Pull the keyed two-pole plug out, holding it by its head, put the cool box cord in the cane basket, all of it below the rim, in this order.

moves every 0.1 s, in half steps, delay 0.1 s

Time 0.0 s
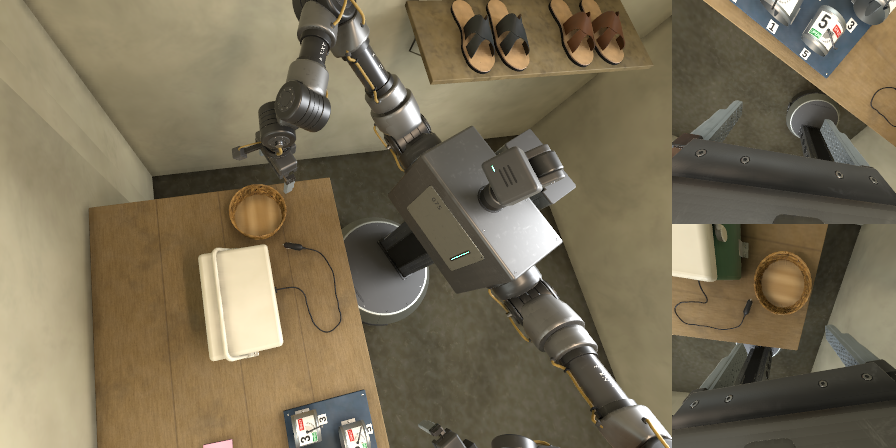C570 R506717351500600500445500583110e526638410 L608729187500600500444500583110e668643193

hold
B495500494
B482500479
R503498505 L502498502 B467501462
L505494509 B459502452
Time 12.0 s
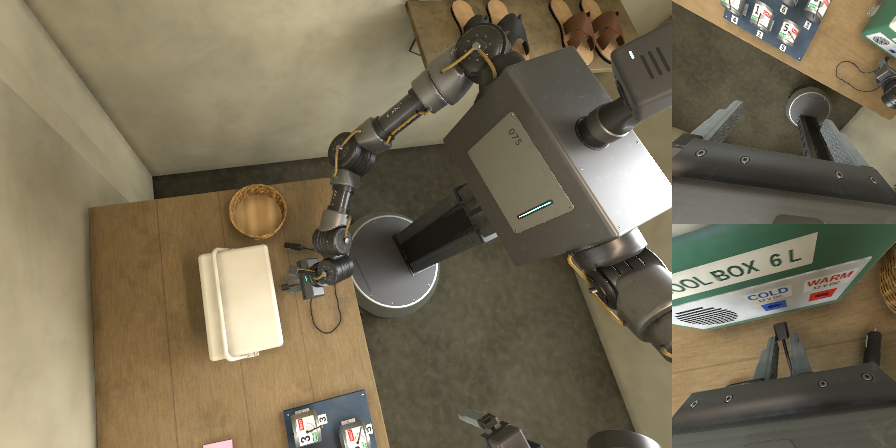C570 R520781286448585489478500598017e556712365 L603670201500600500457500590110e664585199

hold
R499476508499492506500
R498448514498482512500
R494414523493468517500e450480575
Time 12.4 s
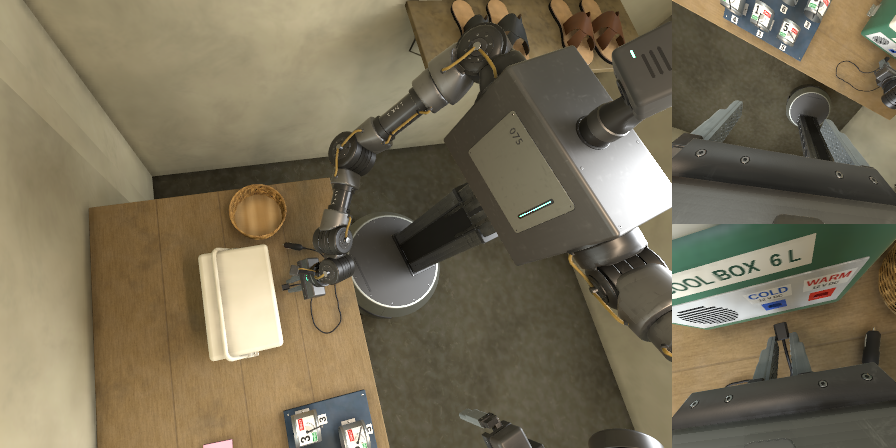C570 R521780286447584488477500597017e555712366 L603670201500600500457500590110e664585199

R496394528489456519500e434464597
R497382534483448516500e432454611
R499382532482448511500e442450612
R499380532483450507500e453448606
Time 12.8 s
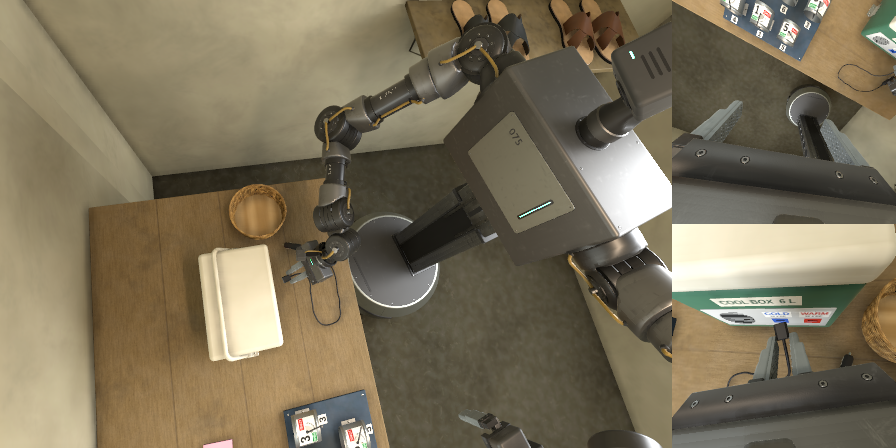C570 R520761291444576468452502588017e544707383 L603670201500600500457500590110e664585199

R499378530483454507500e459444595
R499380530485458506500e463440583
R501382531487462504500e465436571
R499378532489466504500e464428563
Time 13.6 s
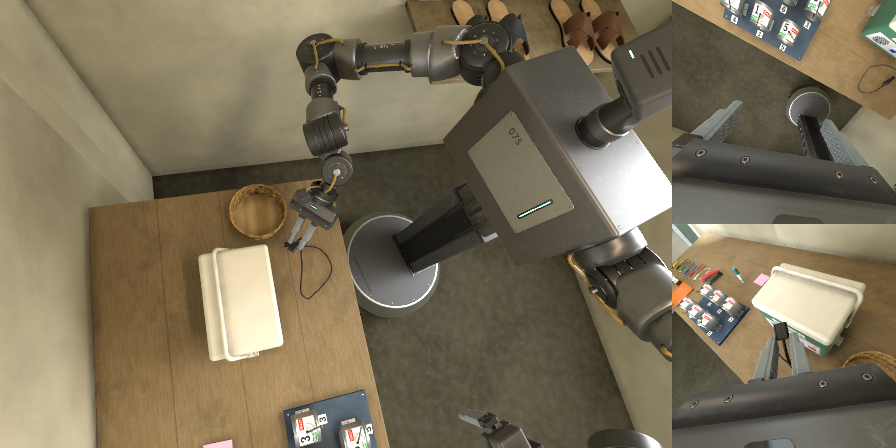C570 R521715304465563431415509552017e530682414 L603670202500600500457500590110e664585199

R504380539493480507500
R506380539493482507500
R505378535493484507500
R502382525491486509500
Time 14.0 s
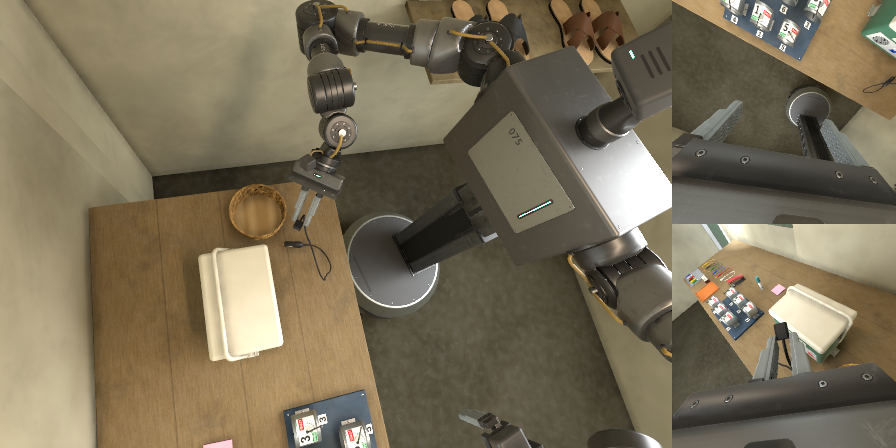C570 R521692312472558423408507539017e527667423 L603670201500600500457500590110e664585199

R502386512488490510500
R499396504488494512500
R500404500490496513500e495446505
R498412498493498509500
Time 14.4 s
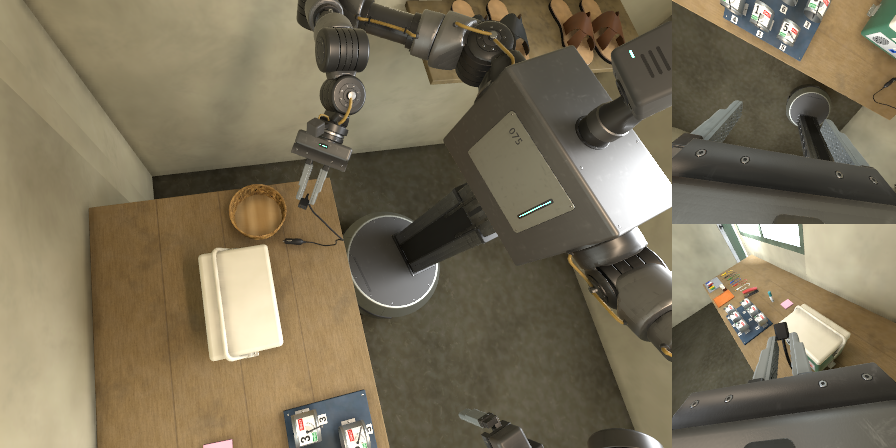C570 R522671315474551418405503532017e526655428 L603670202500600500457500590110e664585199

R500418498
R500426498
R500430500
R500438500
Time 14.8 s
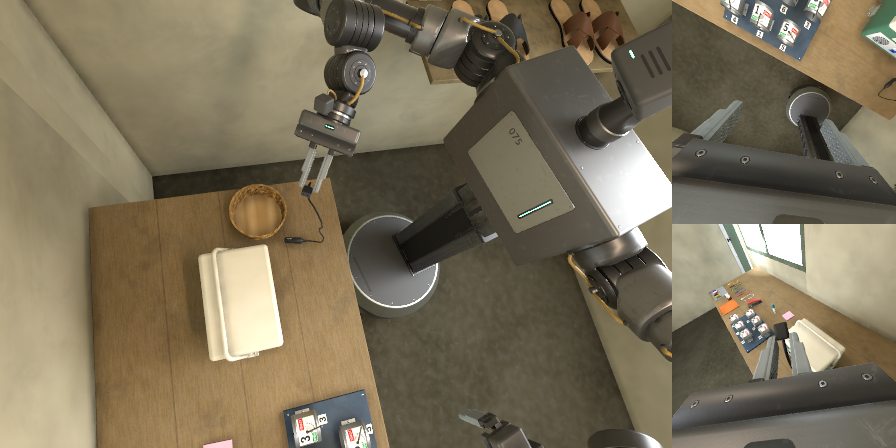C570 R522655315473547416405500531017e525645427 L603670202500600500457500590110e664585199

R500444500
R500454500
R500458500
R500462500
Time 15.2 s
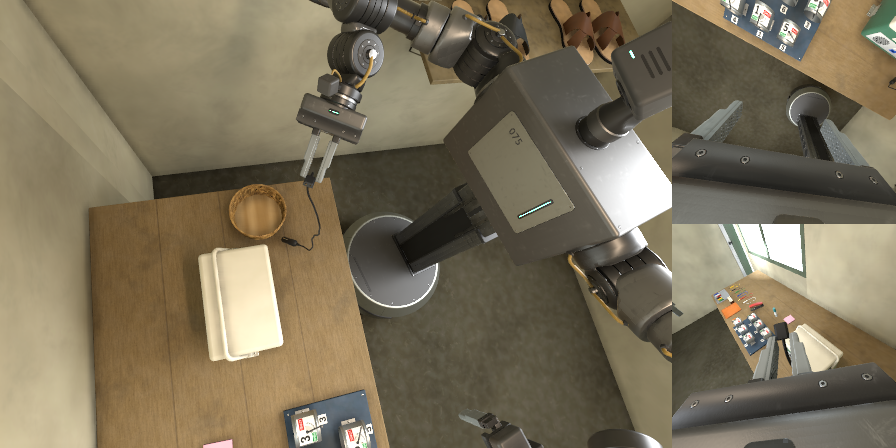C570 R522644315473547416405500531017e524637425 L603670201500600500457500590110e664585199

R502468500
R500472500
R500474500
R500476500
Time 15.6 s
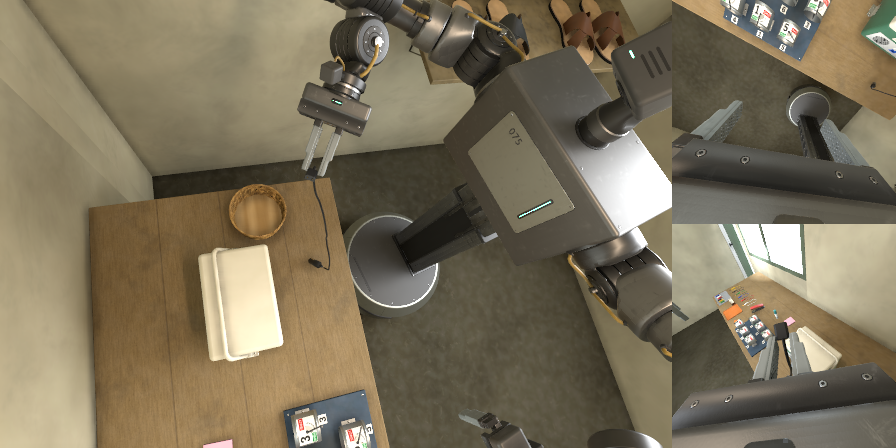C570 R522638315472547416405500531017e524632424 L603670201500600500457500590110e664585199

R500482500
R500484500
R500486500
hold
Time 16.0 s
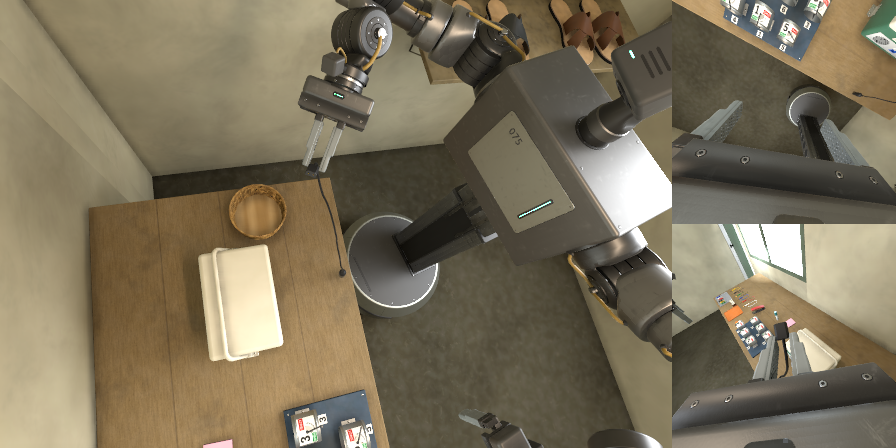C570 R522634315473547416405500531017e524630423 L603670201500600500457500590110e664585199

hold
hold
hold
hold
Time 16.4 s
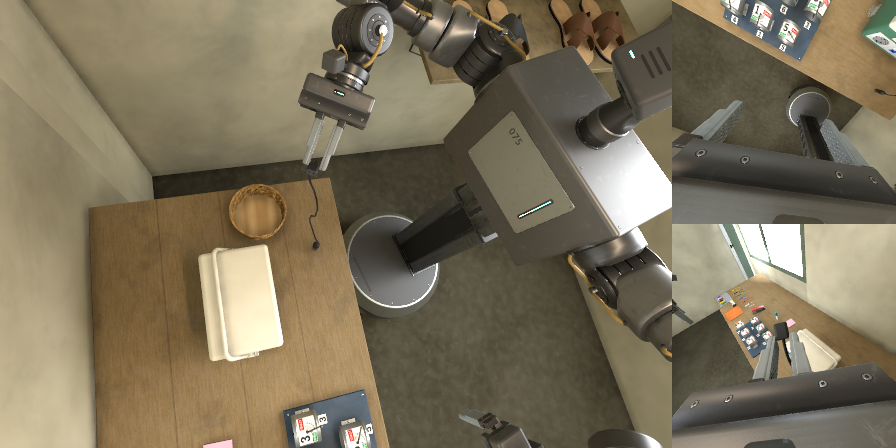C570 R522633315473547416405500531017e524629423 L603670201500600500457500590110e664585199

hold
hold
hold
hold
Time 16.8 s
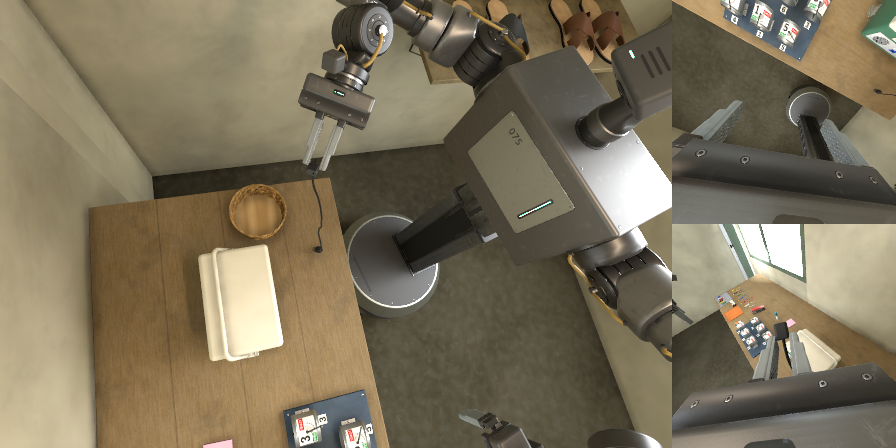C570 R522633315472547416405500531017e524629423 L603670201500600500457500590110e664585199

hold
hold
hold
hold
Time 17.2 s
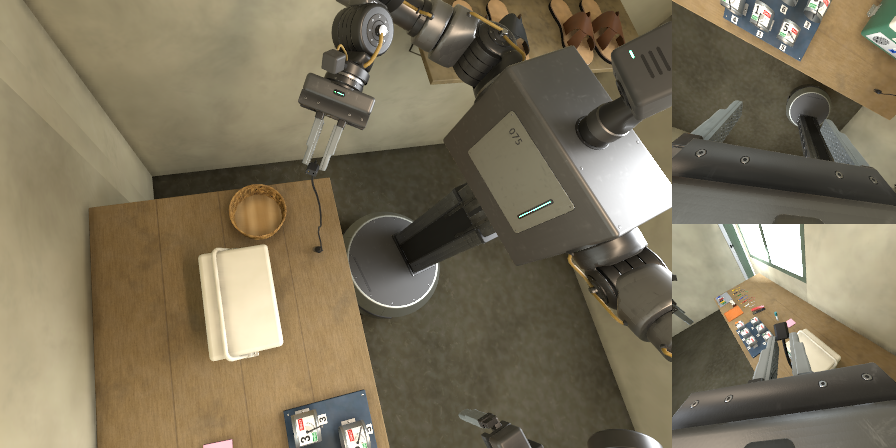C570 R522633315472547416405500531017e524629423 L603670201500600500457500590110e664585199

hold
hold
hold
hold
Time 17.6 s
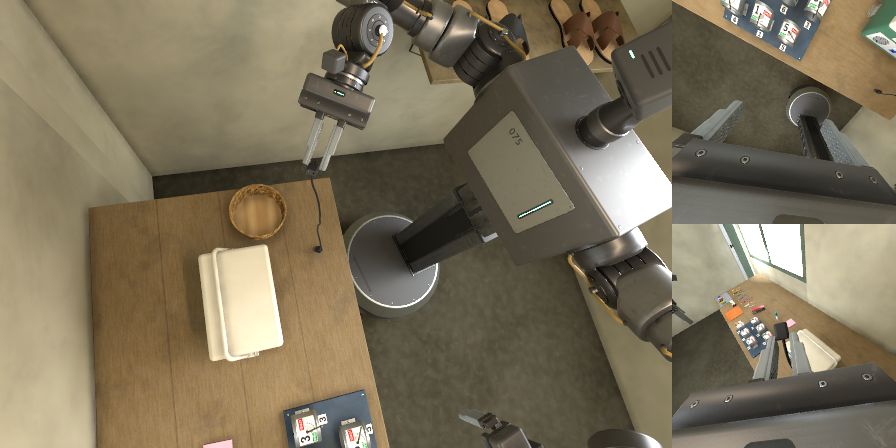C570 R522633315472547416405500531017e524629423 L603670201500600500457500590110e664585199

hold
hold
hold
R512500500e503488505
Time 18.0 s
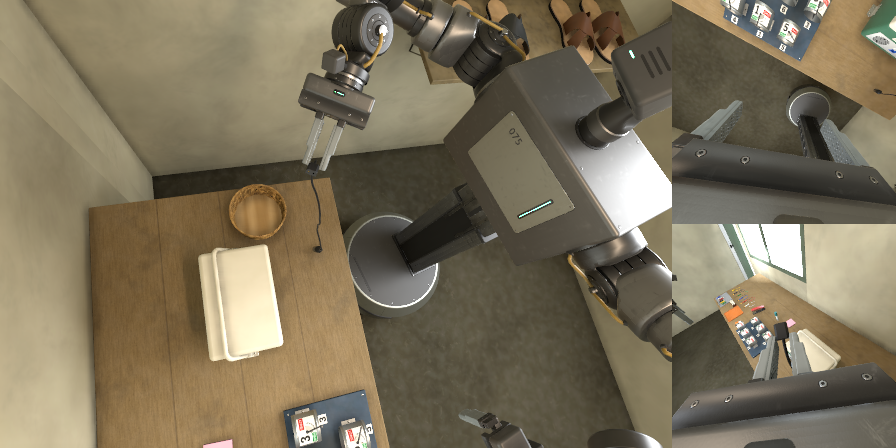C570 R522633315472547416405500531017e524629423 L603670201500600500457500590110e664585199

R525500498e506476503
R543498497e508462501
R560498493e506456489
R568494492e510442487
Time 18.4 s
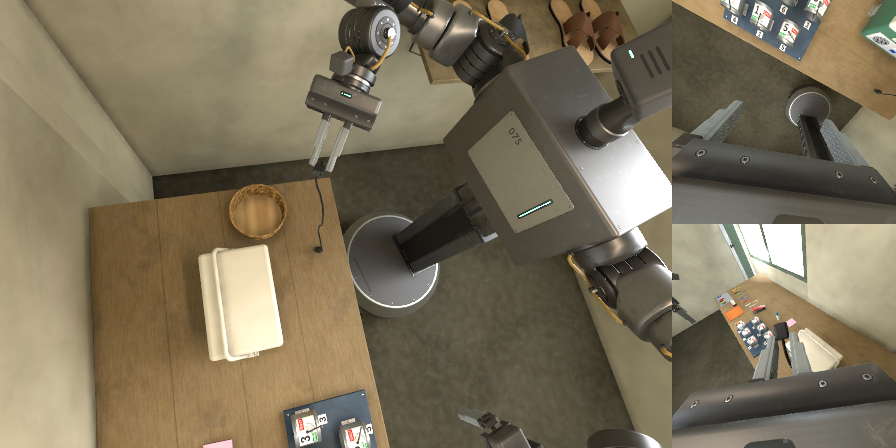C570 R526633314472547416405500532017e525625423 L603670202500600500457500590110e664585199

R566490492e511440483
R554486492e511444483
R539486494e510454487
R518486499e512466498
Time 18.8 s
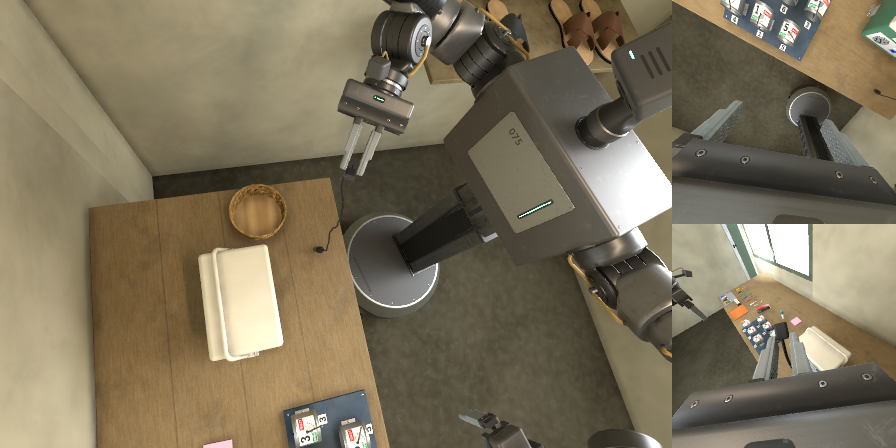C570 R538631313472547416405500532017e526614421 L603670201500600500457500590110e664585199

R506484501e511476506
R500482502e509482506
R500478500
R500474500
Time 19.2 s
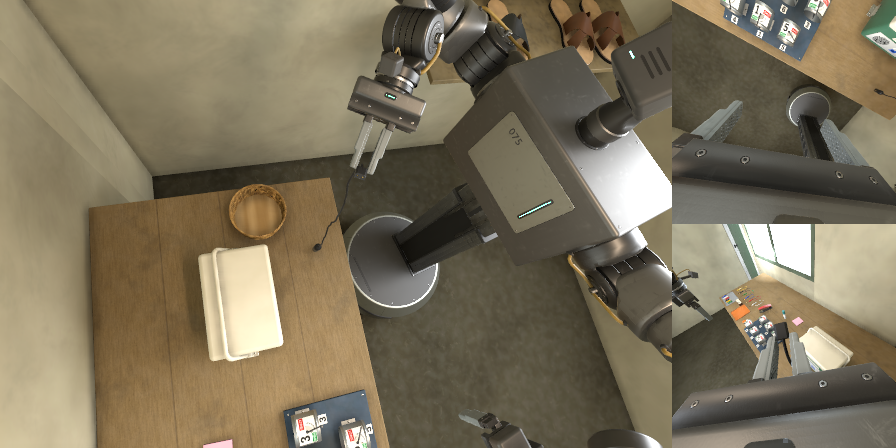C570 R540628313472547416405500531017e528609421 L603670201500600500457500590110e664585199

R502468500
R502458500
R500450500
R491436505
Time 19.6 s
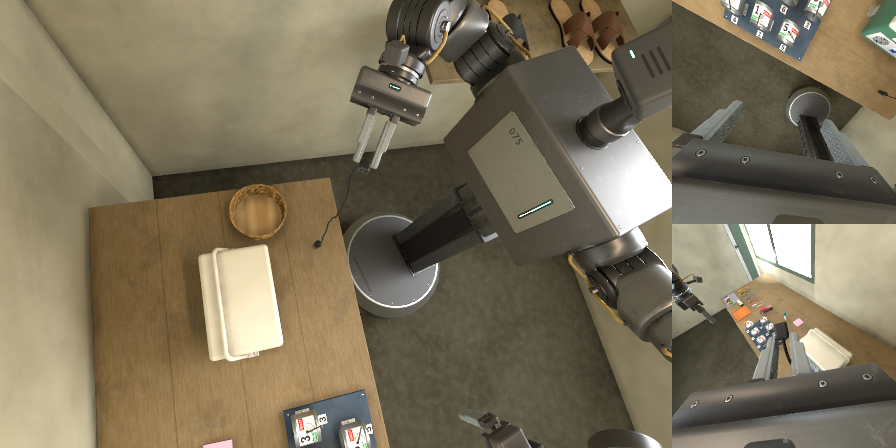C570 R540622313473547416405500531017e530606421 L603670201500600500457500590110e664585199

R480428513
R464426523
R451434529
R440456535
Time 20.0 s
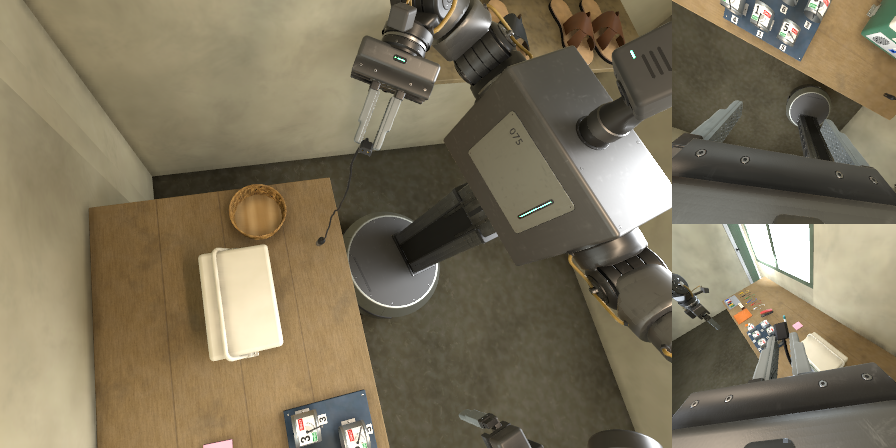C570 R537609315473547416405500531017e532602423 L603670201500600500457500590110e664585199

R433478538
R433494538
R434498536
R434500536e507522533
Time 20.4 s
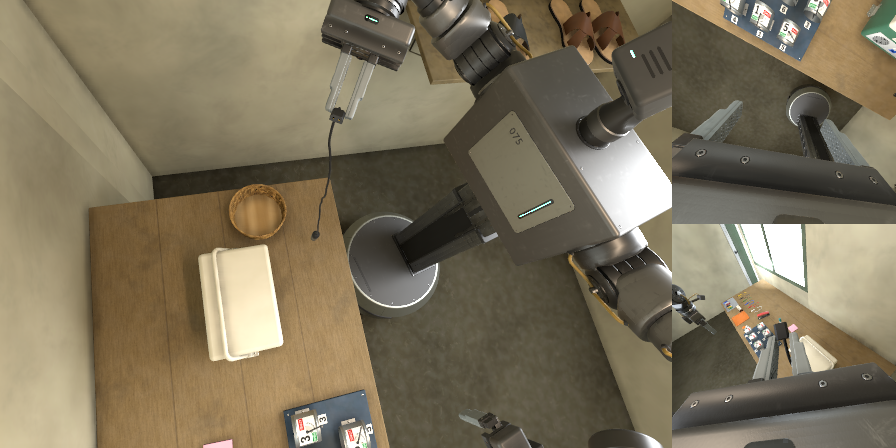C570 R525603321473547416405501531017e533605429 L603670201500600500457500590110e664585199

R433500538
R435498538
R435500538
R435500538
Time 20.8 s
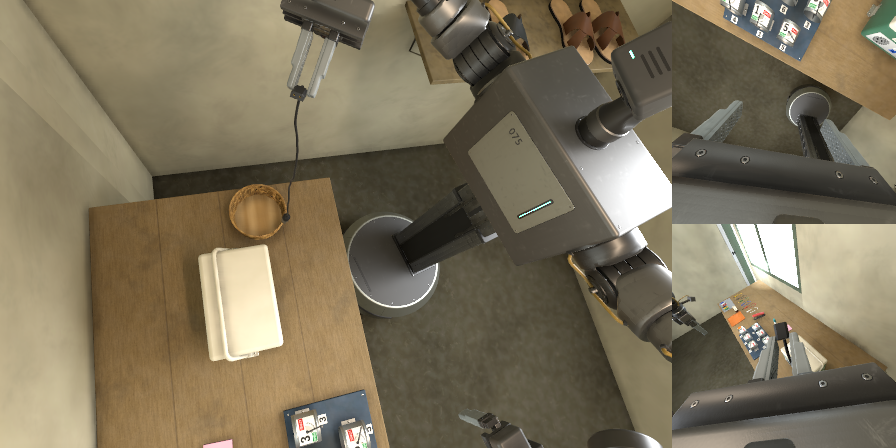C570 R512603329473547416405501531017e534609434 L603670201500600500457500590110e664585199

R436502536
R438508535
R442514531
R456510525
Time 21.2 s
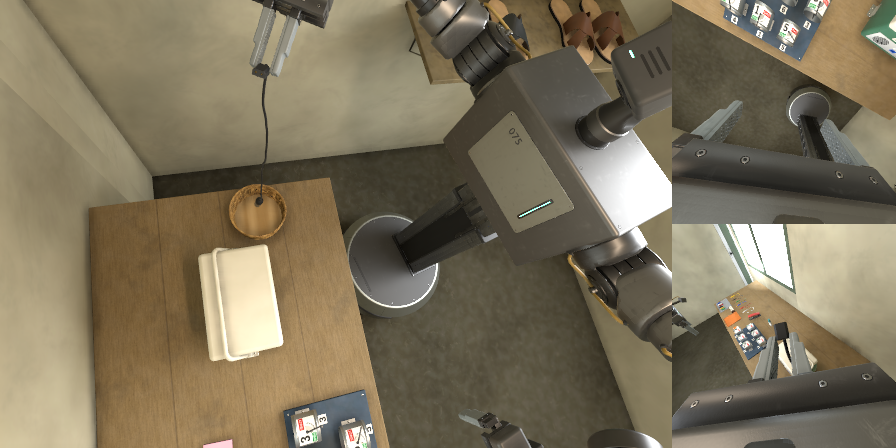C570 R500604336473547416405501531017e534612437 L603670202500600500457500590110e664585199

R469508519
R486526512
R499550508
R507562507
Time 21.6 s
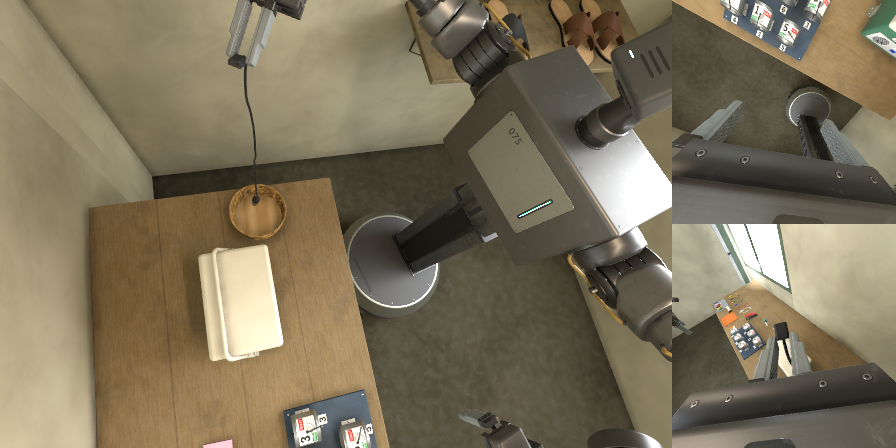C570 R493607340473547416405501531017e534615438 L603670202500600500457500590110e664585199

R512560512
R516550525500500500500
R523540536
R527532545
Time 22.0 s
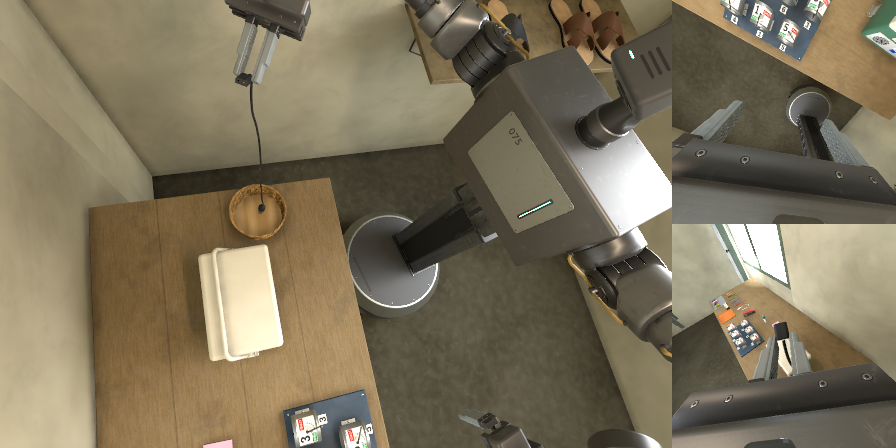C570 R495618342472547416405500532017e536622444 L603670201500600500457500590110e664585199

R529528549
R526530555
R519532558
R503534555503498507500
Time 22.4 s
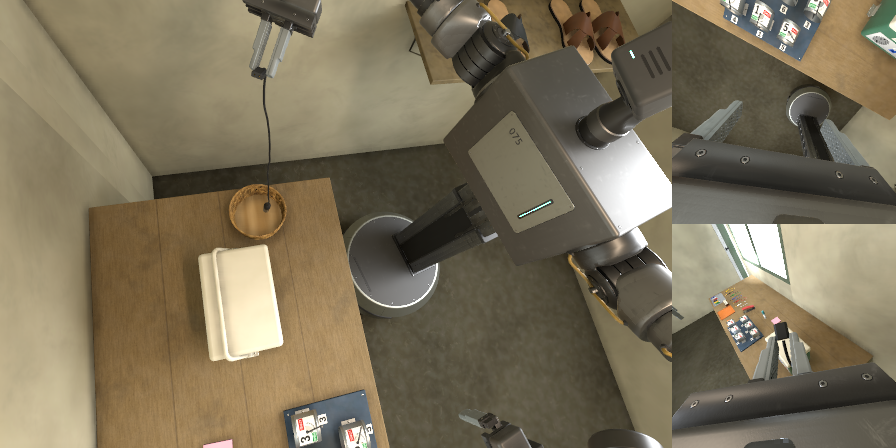C570 R500624351472547416405500532017e542628454 L603670201500600500457500590110e664585199

R486538552508496513500
R464540547513492522500
R445542542518488527500
R425544529523486534500
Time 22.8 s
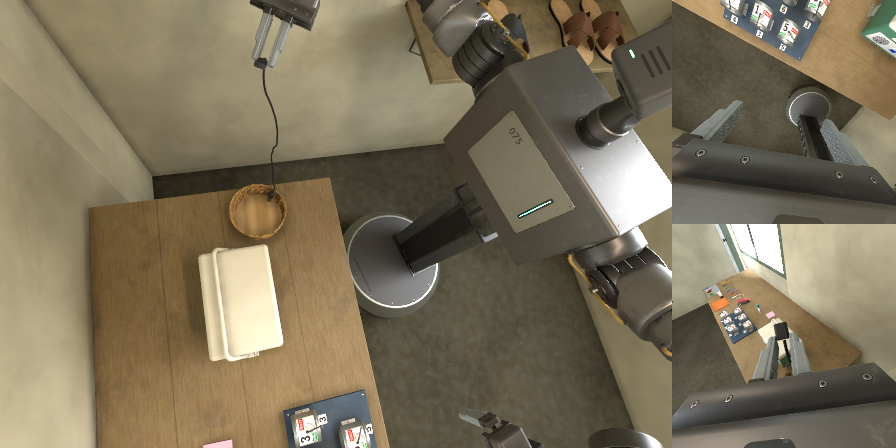C570 R498631362470548417405491529017e548632461 L603670202500600500457500590110e664585199

R411546514525486536500
R404548493527486537500
R405550475525486532500
R416554456526486526500e447486435
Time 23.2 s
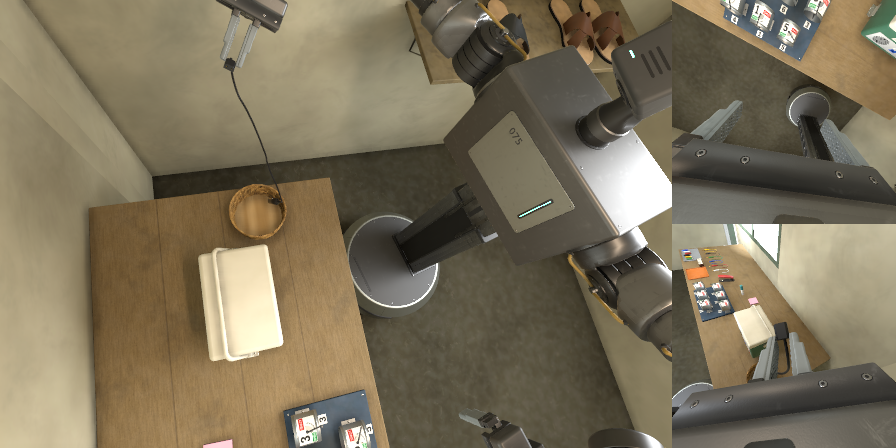C570 R482640365467553422407466516017e544633457 L603670202500600500457500590110e664585199

R424556442525488522500
R436558427525490518500
R449564415528490515500
R464568405528488513500
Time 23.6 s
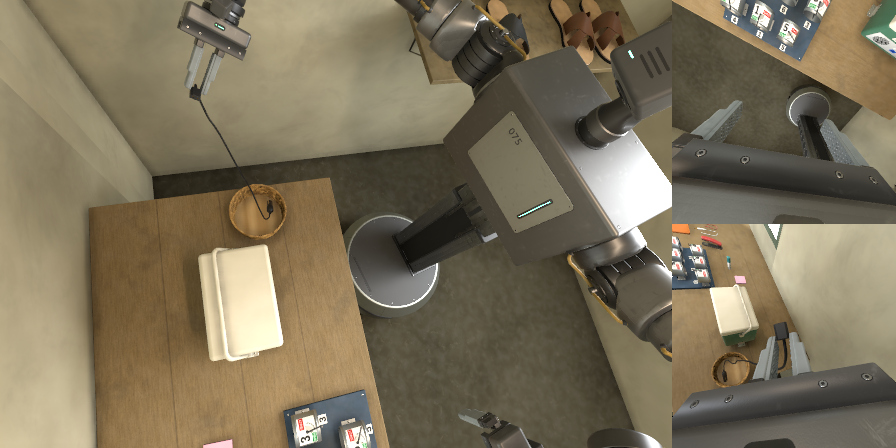C570 R467651355466560428413451500017e534631444 L603670202500600500457500590110e664585199

R479564404527488510500
R490542434517492507500
R498518471
R502500498502500500500
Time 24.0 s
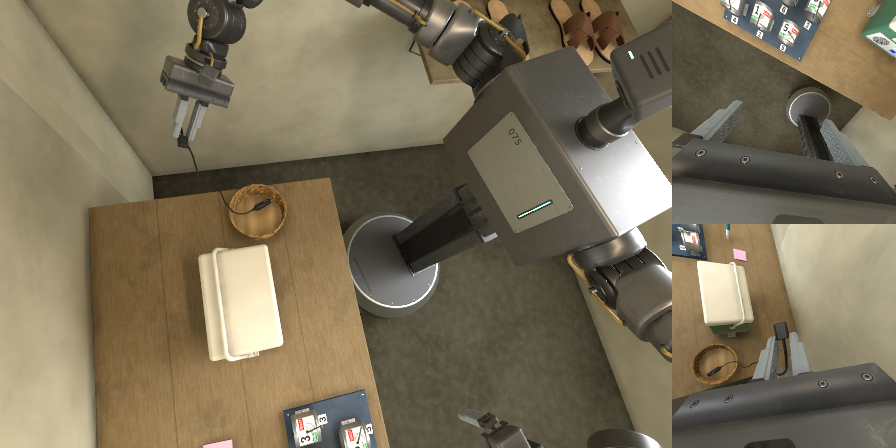C570 R461663338467570436417446485017e525630426 L603670201500600500457500590110e664585199

hold
hold
hold
hold
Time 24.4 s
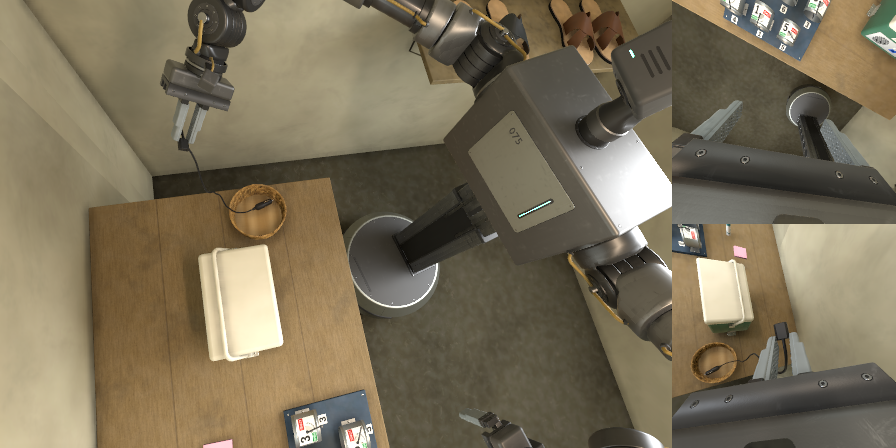C570 R462663339467570437417446484017e525630426 L603670202500600500457500590110e664585199

hold
R501500496
R501500496
R500500498
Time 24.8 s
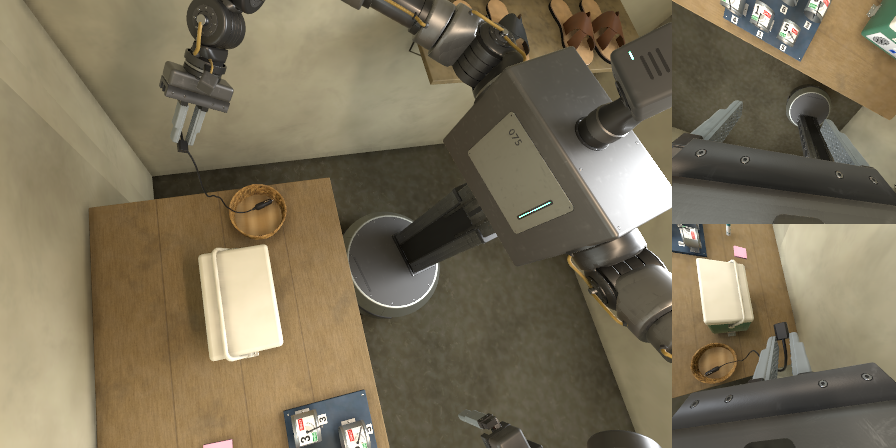C570 R462663338467570437417447484017e525630425 L603670201500600500457500590110e664585199

hold
hold
hold
hold
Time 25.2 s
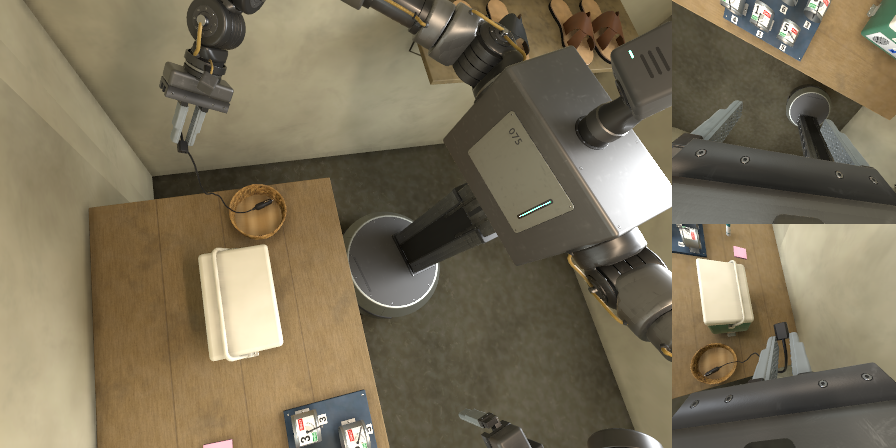C570 R462663338467570437417447484017e525630425 L603670202500600500457500590110e664585199

hold
hold
hold
hold
R504516474506498503500
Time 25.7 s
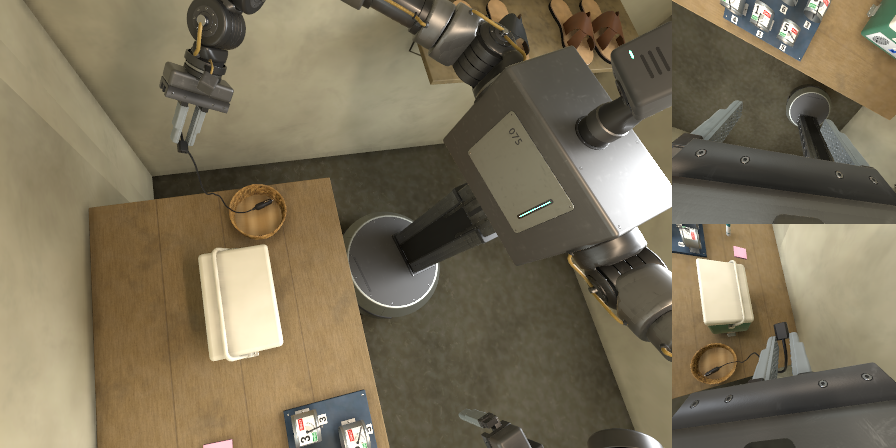C570 R462663338467570437417447484017e525630425 L603670202500600500457500590110e664585199

R515534446514494504500
R538554411521488505500
R565562397525484508500
R595566399525482510500e484504435
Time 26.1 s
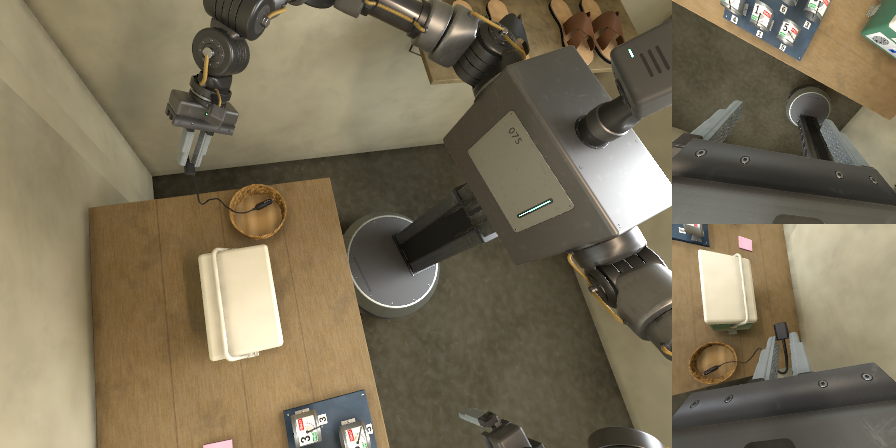C570 R466670326468575442419446475017e522630418 L603670202500600500457500590110e664585199

R618566419525480510500e488504446
R635564450523478510500e492506460
R643562480523478508500e494508471
R646564511523476510500e498506490
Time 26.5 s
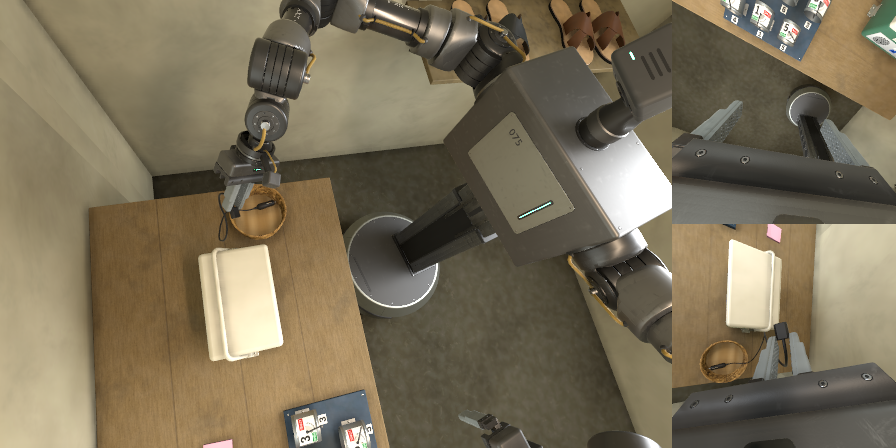C570 R489683312469581451428446456017e520631407 L603670201500600500457500590110e664585199

R638566534523474510500e501494496
R626570560525470508500e504486515
R611570580525470508500e506480525
R588568597523468508500e510490540
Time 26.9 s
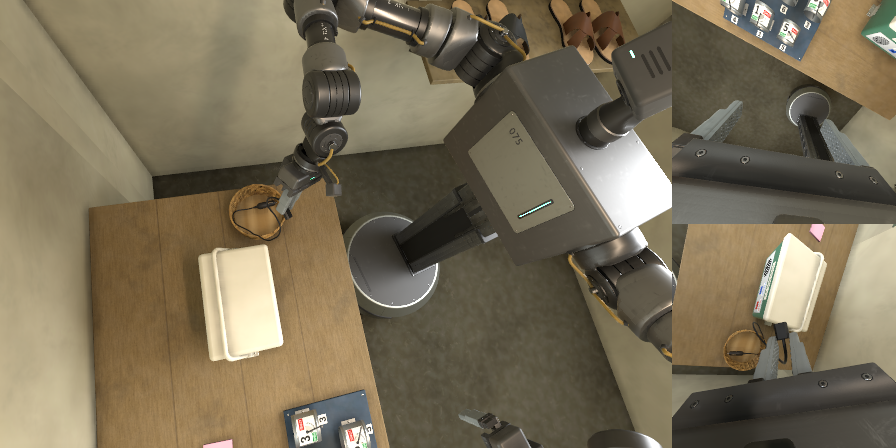C570 R515696319471586458441450436017e520631406 L603670201500600500457500590110e664585199

R564566605523468508500e510508554
R539566611523468508500e515526575
R522568619521466507500e524542595
R499566621519466509500e537548615
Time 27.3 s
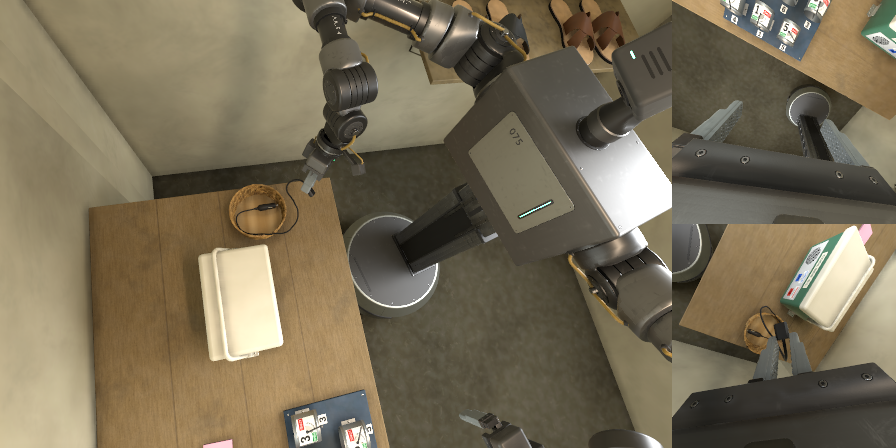C570 R526709340474590466460458419017e521632416 L603670201500600500457500590110e664585199

R479564624519464509500e549548627
R453566622519464509500e561552625 Le498502500
R429564616519464509500
R405564601519462509500
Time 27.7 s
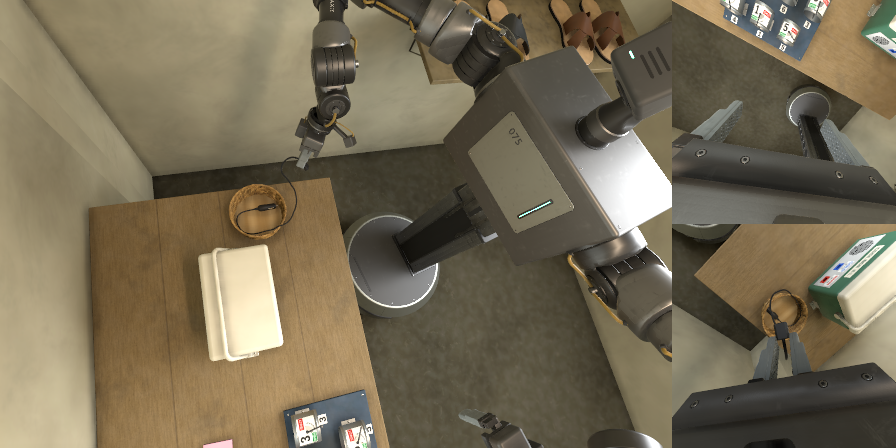C570 R521721363477593471483467407017e530641439 L603670202500600500457500590110e664585199

R386562583517460509500
R370560555517460511500
R360558529517458511500
R359556494515456510500
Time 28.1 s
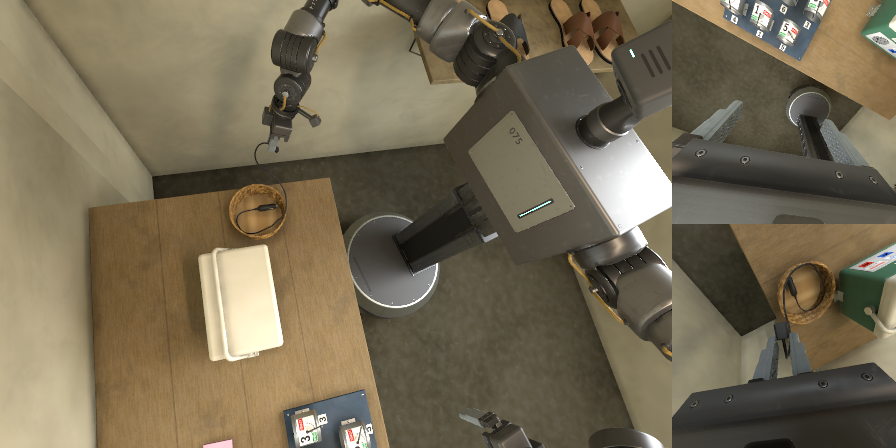C570 R499733378478595476509477403017e537647448 L603670202500600500457500590110e664585199

R360552466515454510500e440518393
R375550430515452510500e433518362
R392546398514450512500e436520340
R427546373512448512500
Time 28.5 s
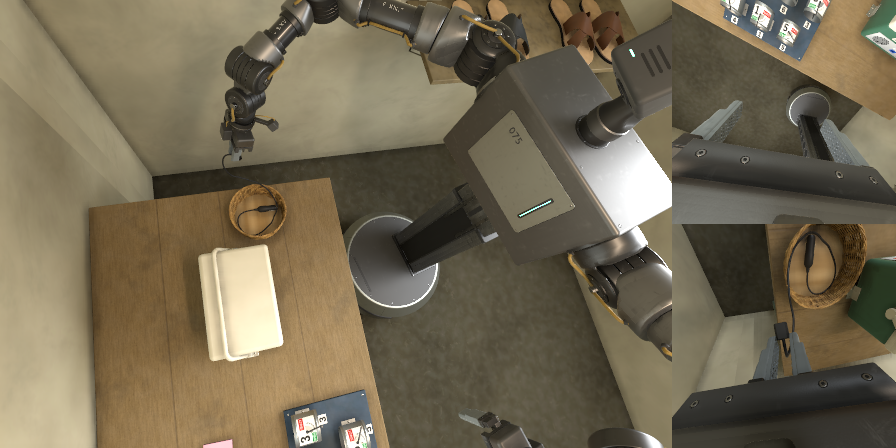C570 R473744370481596478540487409017e526651430 L603670202500600500457500590110e664585199

R459542362512446514500
R495542362512446512500
R522540372512448512500
R546538388513450510500
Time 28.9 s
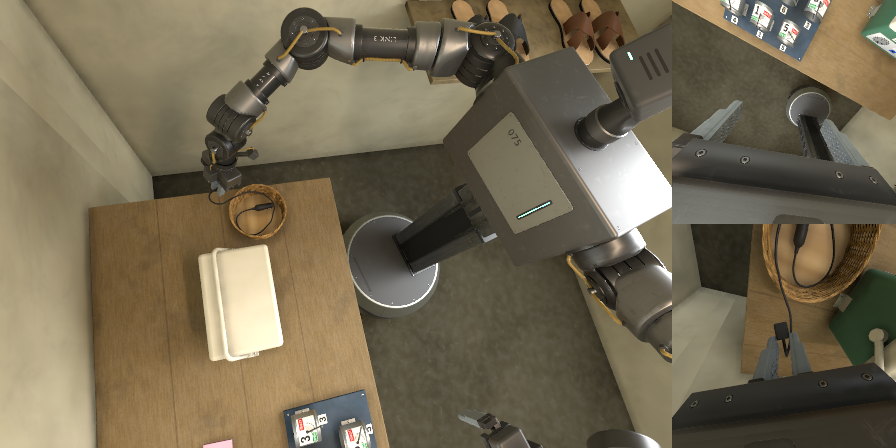C570 R466753346481596479569498428017e520656401 L603670201500600500457500590110e664585199

R559536406511454510500
R572532428509458507500
R583530448509460506500
R585526473507462505500
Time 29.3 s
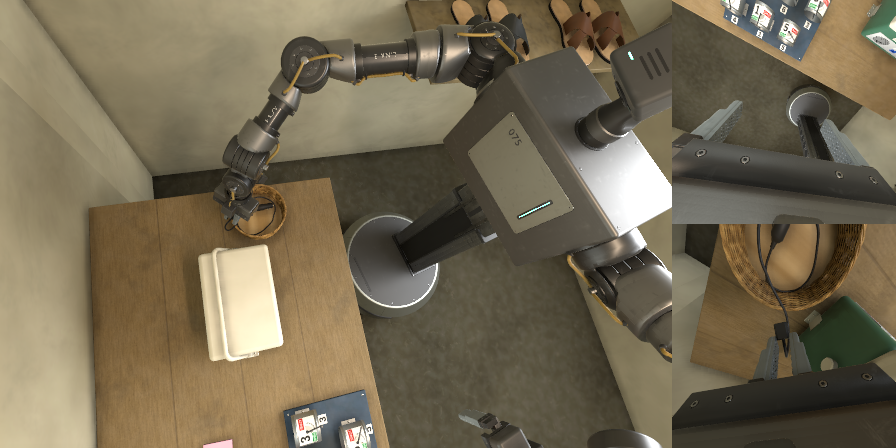C570 R478760329481596481587507452017e520660387 L603670201500600500457500590110e664585199

R582526491507464505500
R571528509508468503500
R560528519508472503500
R541526523506478501500
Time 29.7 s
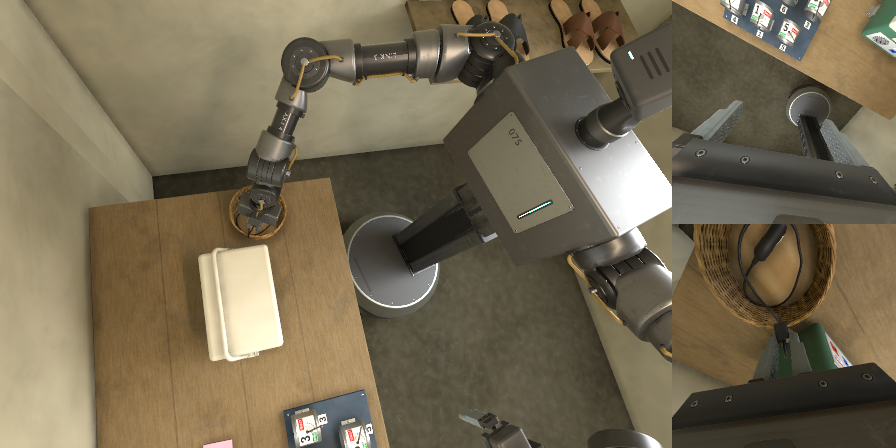C570 R493765328482597482596513474017e520661388 L603670201500600500457500590110e664585199

R525522518504486501500
R513514510502492500500
hold
hold
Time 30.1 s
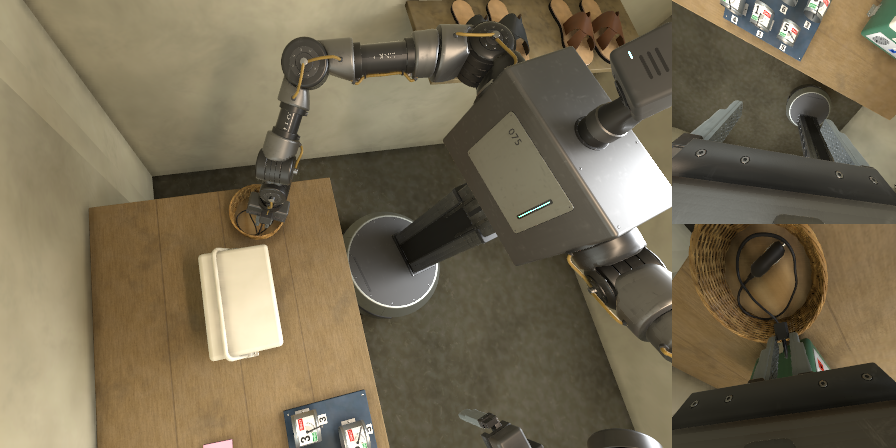C570 R498769331483597482598514483017e520662390 L603670201500600500457500590110e664585199

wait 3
R499498504
R499498506
hold
hold
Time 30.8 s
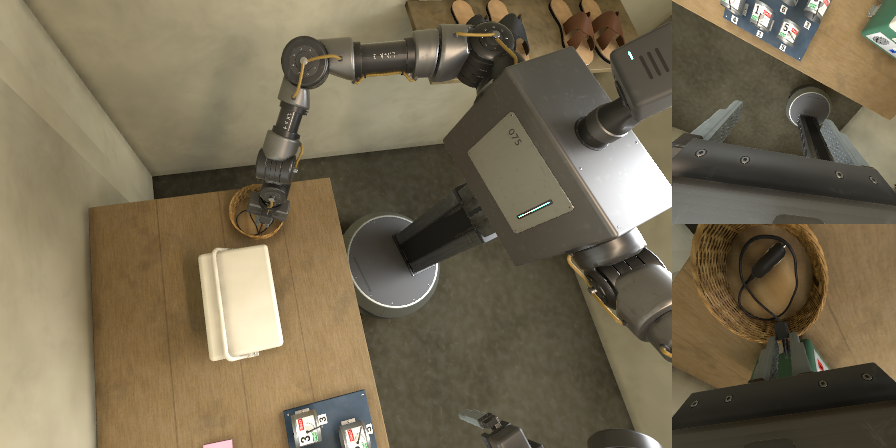C570 R498769331483597482598514483017e520662391 L603670201500600500457500590110e664585199

hold
R507516509502494500500
R511534518504488501500
R514554526504484501500e506524499
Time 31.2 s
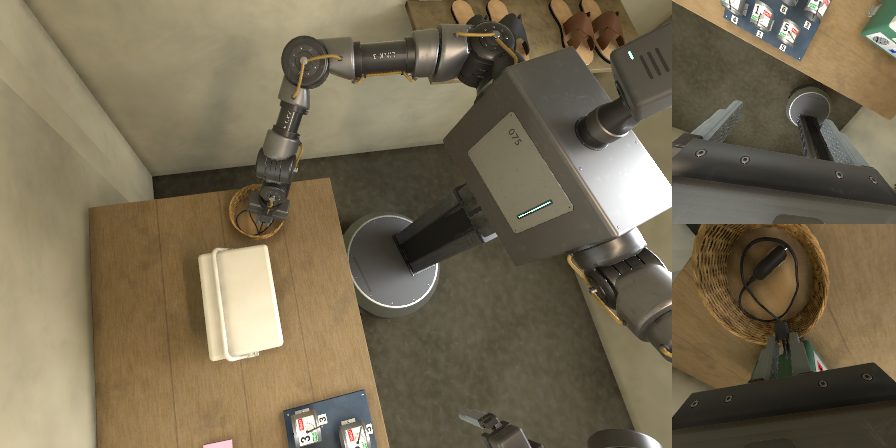C570 R498771333484597483598514486017e520662391 L603670201500600500457500590110e664585199

R510560526504486501500
R506568523504488501500
R503566517504490501500e517550497
R502558510e517552497
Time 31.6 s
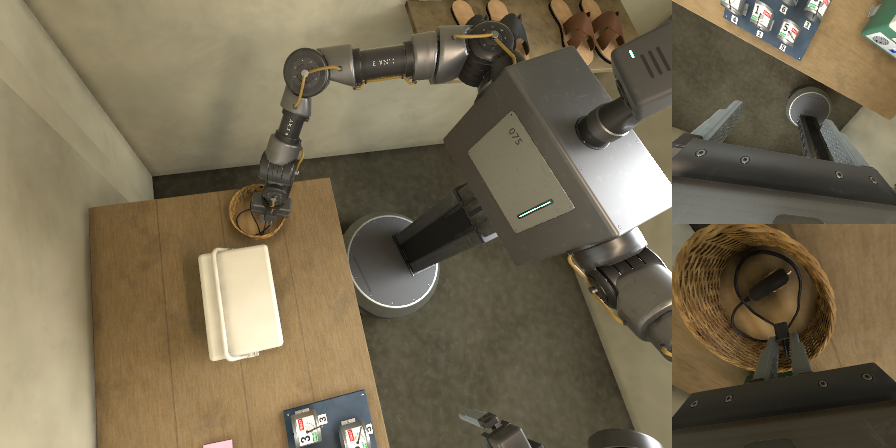C570 R500782337485598484599515495017e522668390 L603670202500600500457500590110e664585199

R501544506502496500500e515542496
R500524502
hold
hold
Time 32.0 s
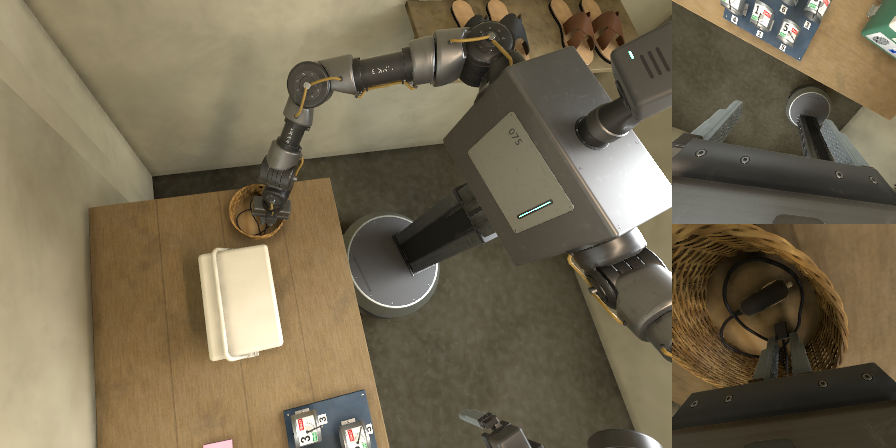C570 R500790338485598485599515498017e525676389 L603670201500600500457500590110e664585199

R500500500
hold
R500500500500500500513
hold
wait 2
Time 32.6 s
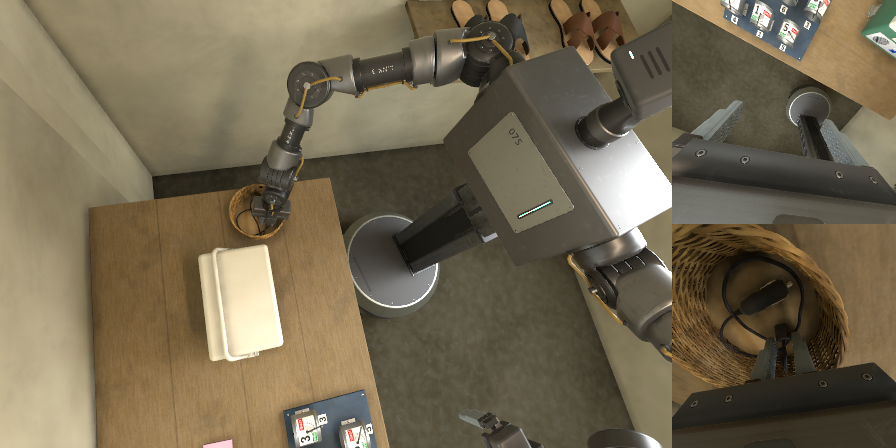C570 R500790338485598485599515498029e525676389 L603670201500600500457500590110e664585199

hold
hold
R500494502
R502482502
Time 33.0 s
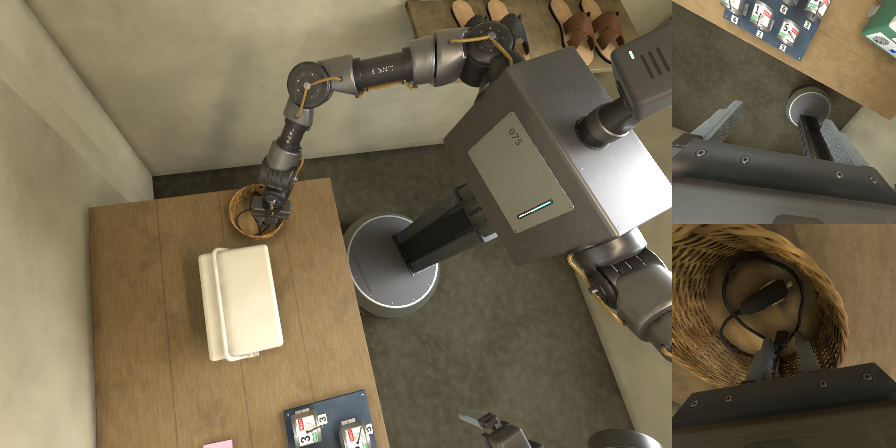C570 R500790338485598485599515498030e525676389 L603670201500600500457500590110e664585199

R501466504
R506448503
R507432505
R507416507
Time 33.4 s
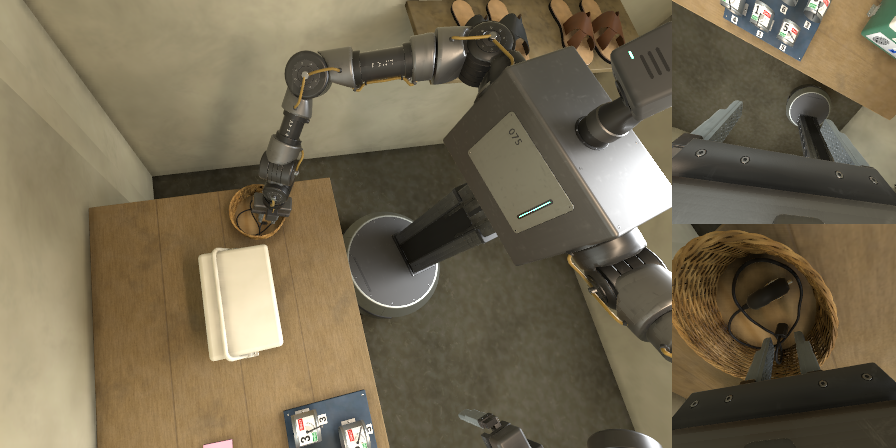C570 R501782339485598485599515498030e523672392 L603670201500600500457500590110e664585199

R507404507500500498500
R507396507
R507398507
R507408507
